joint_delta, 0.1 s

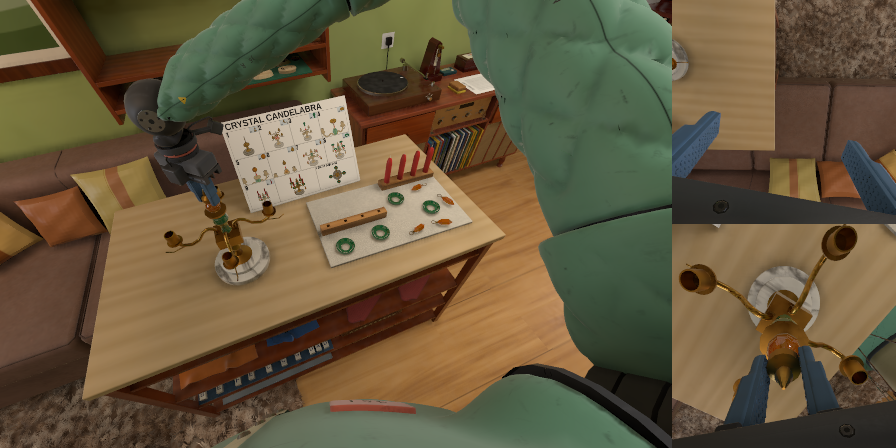R joints 113 3 -115 104 -71 65 123, 613 166 279, 0 0 -100, -53 -85 0, 27. L joints 21 110 -8 110 114 -95 16, 538 598 556, 0 0 -100, 0 100 0, 110. Torso joints 747. Base. Head -9 50. Camera 137 -63 706, 63 -8 -78, -16 -99 -3

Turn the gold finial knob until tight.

R500500501499500499500473 L506500495500500500499500 B500500500
